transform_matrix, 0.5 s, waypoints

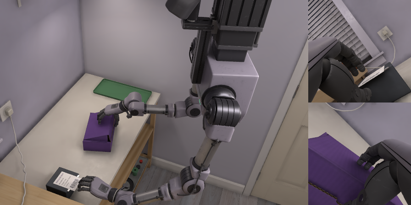R 487 -272 106, 21 -1 -98, 98 -6 21, 76, tips 15 3 125, 25 94 125, 5 94 125, -15 91 122, -37 90 109. L 561 140 89, 76 -30 -57, -53 21 -82, 33, tips 15 -23 124, 23 -70 125, 5 -71 125, -13 -71 122, -33 -71 109. Base. Camera 366 1068 1380, -7 -77 -64, -100 3 7
right matrix: 0.059 0.975 0.213 0.487 0.998 -0.058 -0.013 -0.272 0.000 0.213 -0.977 0.106; gripper: 0.076; thumb: 0.015 0.003 0.125; index: 0.025 0.094 0.125; middle: 0.005 0.094 0.125; ring: -0.015 0.091 0.122; little: -0.037 0.090 0.109
left matrix: -0.366 -0.533 0.763 0.561 -0.931 0.212 -0.299 0.140 -0.003 -0.819 -0.573 0.089; gripper: 0.033; thumb: 0.015 -0.023 0.124; index: 0.023 -0.070 0.125; middle: 0.005 -0.071 0.125; ring: -0.013 -0.071 0.122; little: -0.033 -0.071 0.109
base: 0.000 0.000 0.000

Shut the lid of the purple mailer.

right matrix: 0.060 0.997 0.056 0.479 0.998 -0.060 -0.003 -0.271 0.000 0.056 -0.998 0.084; gripper: 0.071; index: 0.025 0.088 0.126; middle: 0.005 0.089 0.125; ring: -0.015 0.090 0.122; little: -0.038 0.091 0.108
left matrix: -0.374 -0.537 0.756 0.560 -0.927 0.218 -0.304 0.140 -0.001 -0.815 -0.579 0.089; gripper: 0.032; index: 0.022 -0.070 0.125; middle: 0.005 -0.071 0.124
